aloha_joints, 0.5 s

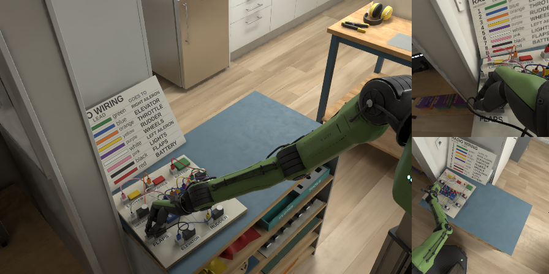R joints 12 29 62 -33 107, 579 -469 941, 70 21 -68, 14 -98 -17, 0, tips 15 34 126, 18 51 125, 7 45 63, -10 43 56. Torso joints 912. Base. Camera 680 271 1941, -29 -70 -66, -91 42 -4
[0.204, 0.500, 1.085, -0.568, 1.861, 0.00, 0.015, 0.034, 0.126, 0.018, 0.051, 0.125, 0.007, 0.045, 0.063, -0.010, 0.043, 0.056, 0.912, 0.000, 0.000, 0.000]

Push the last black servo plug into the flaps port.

[0.219, 0.491, 1.049, -0.561, 1.824, 0.00, 0.018, 0.053, 0.120, 0.019, 0.037, 0.120, 0.007, 0.045, 0.064, -0.010, 0.043, 0.056, 0.912, 0.000, 0.000, 0.000]
